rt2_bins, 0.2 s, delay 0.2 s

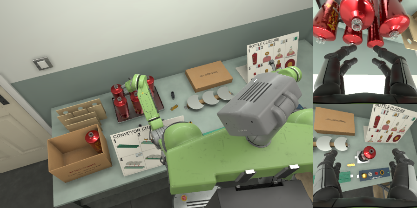R 553 -375 360, 64 -14 -75, 13 -95 29, 126, tips 18 -74 147, 18 74 147, -18 74 147, -18 -74 147. L 679 422 267, 57 33 -75, -50 87 0, 38, tips 18 27 147, 18 -27 147, -18 -27 146, -18 27 146. Base. Camera -209 272 1297, 58 -1 -82, -9 -99 -6

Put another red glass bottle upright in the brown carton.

0 128 128 128 128 128 128 0 128 128 128 128 128 128 128 128 128 128 128 128 159 98 128 129 127 97 178 128 128 128 128 128 128 128 128 128 128 128 128 128 128 128
